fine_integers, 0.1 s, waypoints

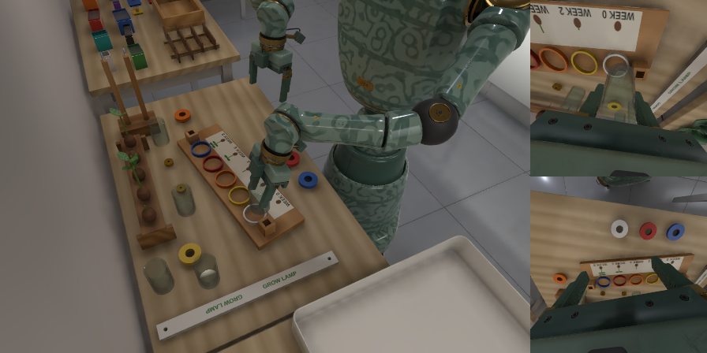R 403 -143 215, 14 2 -99, -8 100 1, 110. L 617 78 126, 32 -8 -94, 24 97 0, 51. Base. Camera 940 510 821, -41 -51 -76, -77 63 -1
40266,-14332,21506,-1236,30022,186,11000,61734,7850,12580,3347,27848,-594,5148,0,0,0

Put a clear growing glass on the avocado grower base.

40237,-14303,21518,-1245,29958,116,11000,62288,6499,10182,3436,27766,-633,4126,-1,0,-1
